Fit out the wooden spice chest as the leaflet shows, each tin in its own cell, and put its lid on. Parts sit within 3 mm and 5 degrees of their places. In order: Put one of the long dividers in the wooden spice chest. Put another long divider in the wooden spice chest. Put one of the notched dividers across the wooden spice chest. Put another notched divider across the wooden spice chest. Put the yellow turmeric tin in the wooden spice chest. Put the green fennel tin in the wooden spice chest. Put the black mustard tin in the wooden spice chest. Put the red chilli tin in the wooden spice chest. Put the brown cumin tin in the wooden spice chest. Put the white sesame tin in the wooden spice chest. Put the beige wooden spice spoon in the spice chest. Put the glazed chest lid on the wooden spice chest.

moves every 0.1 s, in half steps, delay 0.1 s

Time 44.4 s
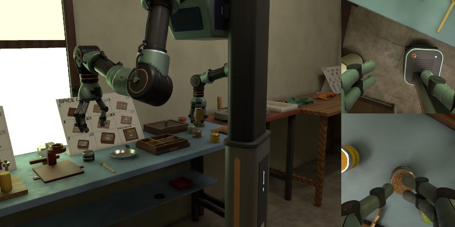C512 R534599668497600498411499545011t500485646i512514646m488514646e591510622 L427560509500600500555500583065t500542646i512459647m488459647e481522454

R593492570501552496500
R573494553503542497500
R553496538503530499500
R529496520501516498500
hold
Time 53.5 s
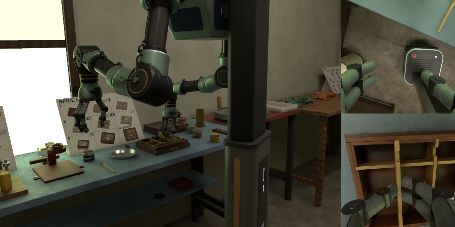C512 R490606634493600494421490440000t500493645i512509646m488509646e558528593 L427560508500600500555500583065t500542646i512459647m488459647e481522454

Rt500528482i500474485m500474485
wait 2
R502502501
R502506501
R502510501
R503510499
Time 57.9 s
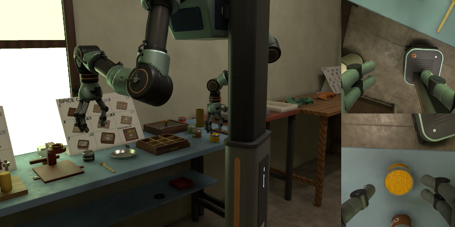C512 R551604646500600500426500433066t500458645i512541646m488541646e608503612 L427560509500600500555500583065t500542646i512459647m488459647e481522454

R501518498
R501506498
hold
hold
Rt500504500i500496500m500496500
Rt500505500i500495500m500495500
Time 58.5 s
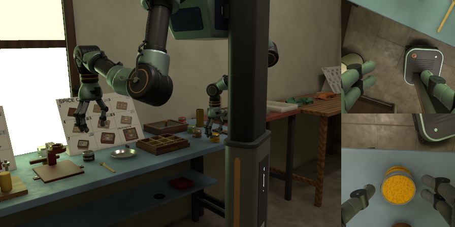C512 R551609646500600500426500433066t500458645i512541646m488541646e606506609 L427560509500600500555500583065t500542646i512459647m488459647e481522454

Rt500505500i500495500m500495500
Rt500505500i500495500m500495500
Rt500505500i500495500m500495500
Rt500505500i500495500m500495500
Rt500505500i500495500m500495500
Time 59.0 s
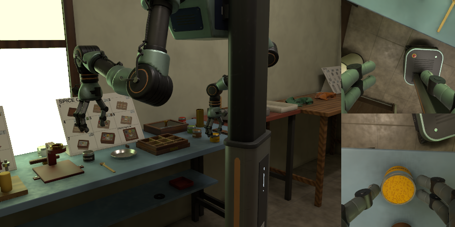C512 R551609646500600500426500433051t500466645i512534646m488534646e606506609 L427560509500600500555500583065t500542646i512459647m488459647e481522454

Rt500505500i500495500m500495500
Rt500499500i500495500m500495500
Rt500503500i500498500m500498500
Rt500509498i500495499m500495499
Rt500515496i500492498m500492498
R500494500i500491498m500491498
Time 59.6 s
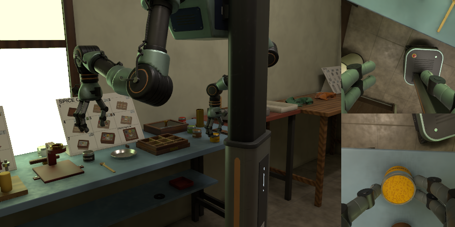C512 R551609646500600500426500433044t500469645i512530647m488530647e606506609 L427560509500600500555500583065t500542646i512459647m488459647e481522454

R500472500t500514497i500489498m500489498
R498446499
R478430497
R451430495500502500500
R418454494500504500500
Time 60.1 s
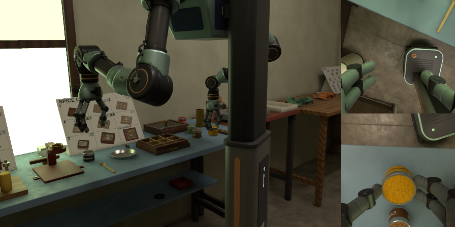C512 R548597646500600500426500433043t500469645i512530647m488530647e610500614 L427560509500600500555500583065t500542646i512459647m488459647e481522454

R393484493
R381496491500504500500
R379498492500504500500
R382498493500504500500
R383498491500504500500
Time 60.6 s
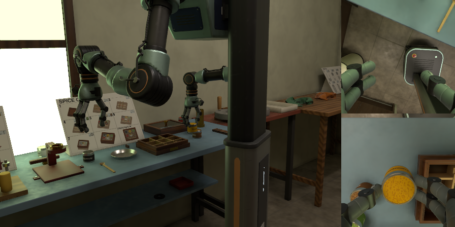C512 R518593644500600500423500436043t500469645i512530647m488530647e589519605 L427560508500600500555500583065t500542646i512459647m488459647e481522454

R385498492500504500500
R383498491500504500500
R385498492
R391498492502504501500
R414500493
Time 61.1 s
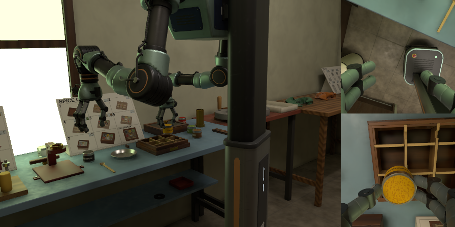C512 R486594642501600500421500438043t500469645i512530647m488530647e554528598 L427560509500600500555500583065t500542646i512459647m488459647e481522454

R441504495
R473502498
hold
hold
hold
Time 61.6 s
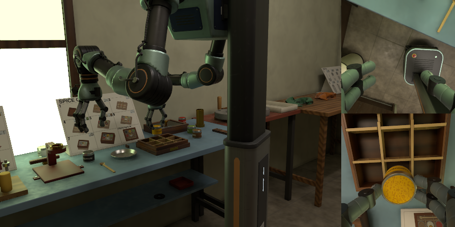C512 R475594641500600500421500439043t500469645i512530647m488530647e540526597 L427560508500600500555500583065t500542646i512459647m488459647e481522454

R502520501
R501542498
R503548499
R503542499
R503530499
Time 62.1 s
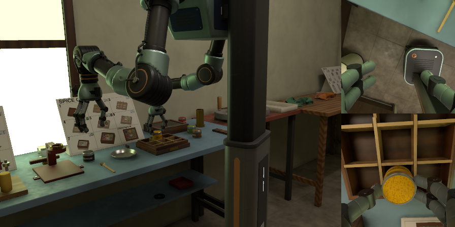C512 R475603641501600500421500439043t500469645i512530647m488530647e539526598 L427560508500600500555500583065t500542646i512459647m488459647e481522454

R503518499
hold
R502500501
hold
hold
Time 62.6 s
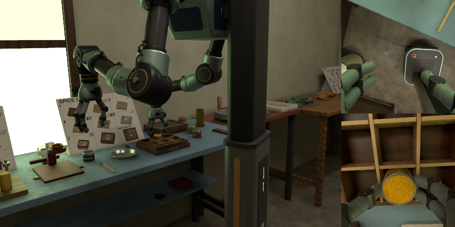C512 R475607641500600500421500439043t500469645i512530647m488530647e538526598 L427560508500600500555500583065t500542646i512459647m488459647e481522454

Rt500510498i500492498m500492498
Rt500503499i500497499m500497499
Rt500499500i500501500m500501500
Rt500498500i500502500m500502500
Rt500497500i500503500m500503500
Rt500496500i500504500m500504500
Rt500497500
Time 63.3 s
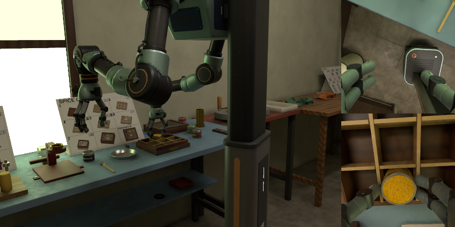C512 R475607641500600500421500439049t500466645i512532647m488532647e538526598 L427560508500600500555500583065t500542646i512459647m488459647e481522454

hold
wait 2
R502492501
R505472504500498500500
R515454513
R541460541500492500500
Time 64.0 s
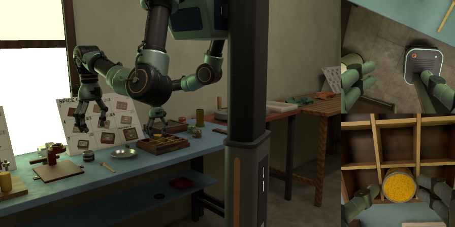C512 R475604642500600500421500439054t500464645i512535647m488535647e539526598 L427560508500600500555500583065t500542646i512459647m488459647e481522454

R568476568500486500500
R582486584498484499500
R584490586498484499500
R585492587500484500500
R584492584500484500500
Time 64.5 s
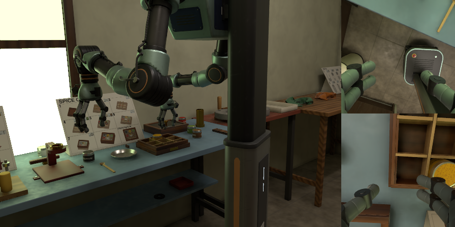C512 R492598659501600500428500430054t500464645i512535647m488535647e553524611 L427560509500600500555500583065t500542646i512459647m488459647e481522454

R585490587500484500500
R584490586500484500500
R583490582500484500500
R578490578502484501500
R565492565502488501500
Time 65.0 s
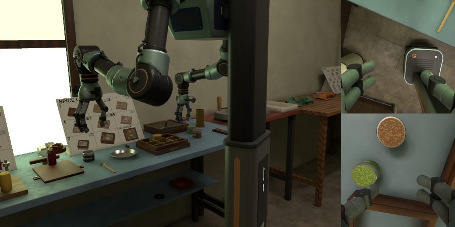C512 R514596683501600500440500420054t500464645i512535647m488535647e566516627 L427560509500600500555500583065t500542646i512459647m488459647e481522454

R546494546500492500500
R524496523500496500500
hold
hold
hold
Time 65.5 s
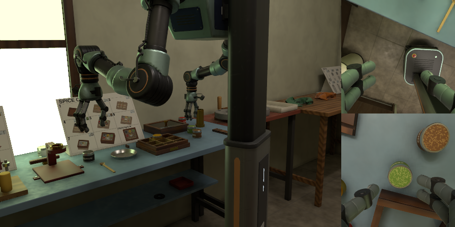C512 R524595694500600500446500416054t500464645i512535647m488535647e570511633 L427560509500600500555500583065t500542646i512459647m488459647e481522454

hold
hold
hold
R499496496
hold
hold
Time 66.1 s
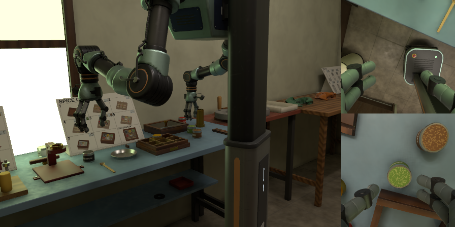C512 R524595693500600500445500416054t500464645i512535647m488535647e570511633 L427560509500600500555500583065t500542646i512459647m488459647e481522454

R503498499
hold
R501510498t500494500i500506500m500506500
R499530497
R497540497
R497542497
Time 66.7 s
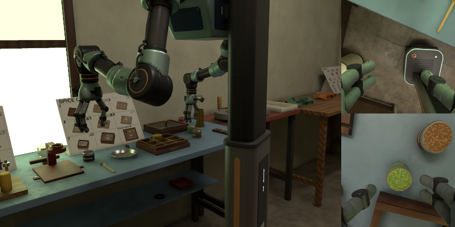C512 R524599693500600500445500416063t500459646i512539647m488539647e568512633 L427560509500600500555500583065t500542646i512459647m488459647e481522454

R499538497
R501534496
R501524498
R499510497
hold
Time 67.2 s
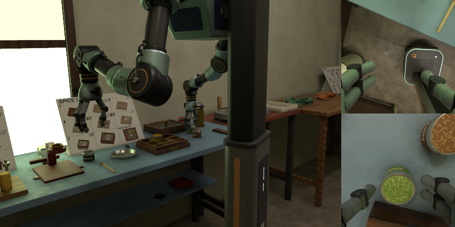C512 R523609693500600500445500416065t500458645i512540647m488540647e560513632 L427560509500600500555500583065t500542646i512459647m488459647e481522454

R503498499
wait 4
R502496501
hold
hold
hold
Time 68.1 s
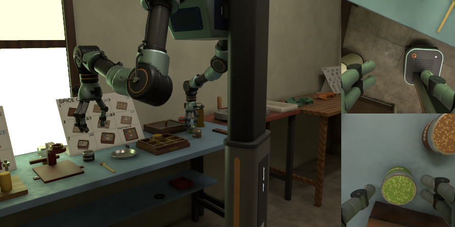C512 R524609693500600500445500416065t500458645i512540647m488540647e559513632 L427560509500600500555500583065t500542646i512459647m488459647e481522454

Rt500505500i500495500m500495500
hold
Rt500505500i500495500m500495500
Rt500505500i500495500m500495500
Rt500505500i500495500m500495500
Rt500505500i500495500m500495500
Rt500505500i500495500m500495500
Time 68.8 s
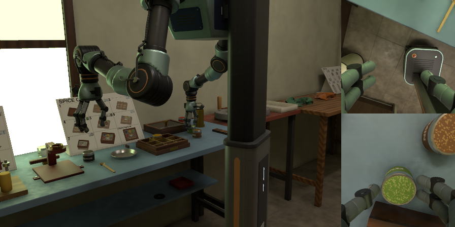C512 R524609693500600500445500416051t500465646i512533647m488534647e559513632 L427560509500600500555500583065t500542646i512459647m488459647e481522454

Rt500505500i500495500m500495500
Rt500500499i500499500m500500499
Rt500505499i500497499m500496499
Rt500511497i500493498m500492498
Rt500515497i500490498m500489498
R501484498i500490498
R501462498m500489498
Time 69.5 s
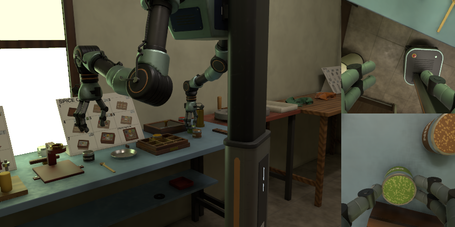C512 R524608693500600500445500416044t500469645i512530646m488531646e559513632 L427560509500600500555500583065t500542646i512459647m488459647e481522454

R496438492500496500500i500489498
R483420480500490500500
R467432458500482500500
R444462431499470502500
R430488416497462501500
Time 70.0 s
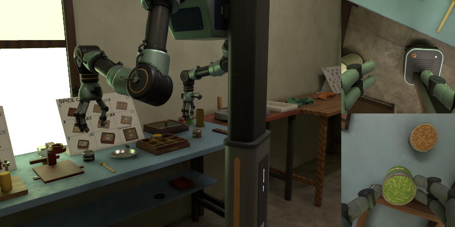C512 R518593687500600501454501411043t500469645i512529647m488530646e570513631 L427560509500600500555500583065t500542646i512459647m488459647e481522454

R425494413498460499500
R425494413500460500500
R425494413500460500500
R432494417500460500500
R432494419500462500500
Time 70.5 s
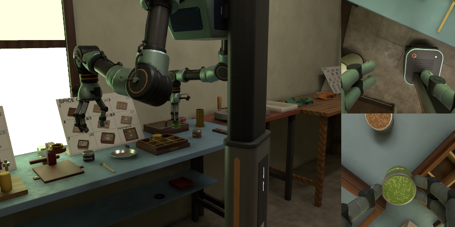C512 R498592664500600500491500400043t500469645i512529647m488530646e562522617 L427560509500600500555500583065t500542646i512459647m488459647e481522454

R444502433500468500500
R460512453500478500500
R479516474500488500500
R493508489
hold
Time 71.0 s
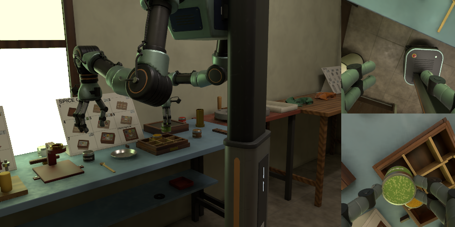C512 R487594650501600500513500401043t500469645i512529647m488530646e551526605 L427560508500600500555500583065t500542646i512459647m488459647e481522454

hold
hold
R502520501
R502542501
R502550501
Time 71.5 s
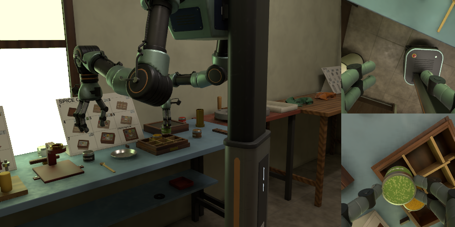C512 R487597651500600500512500401043t500469645i512529647m488530646e551526604 L427560508500600500555500583065t500542646i512459647m488459647e481522454

R503544499
R503532499
R501518498
R501508498
hold
